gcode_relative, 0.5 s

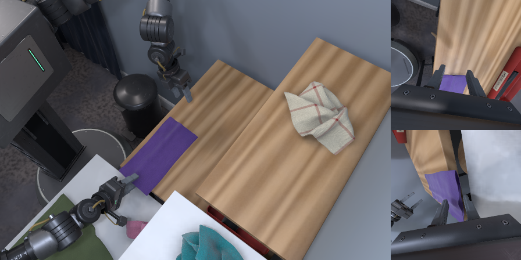R 488 -61 810, 16 81 -57, -11 -56 -82, 36. L 510 276 887, 33 -6 -94, 93 -18 33, 50. Base. Camera 858 -269 1842, -23 41 -88, 90 44 -3

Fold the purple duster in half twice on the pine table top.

T1 G91 G1 X0.4 Y0.2 Z-0.1 A0.0 B0.0 C0.0 S26.9
